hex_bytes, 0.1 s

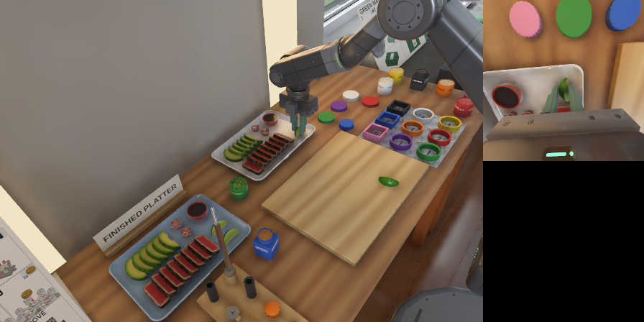R 102 663 869, 0 100 0, 75 0 -66, 20. Base. Camera 693, -8 67 74, 99 12 0

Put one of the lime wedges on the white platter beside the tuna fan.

804806814800800800D62800800800
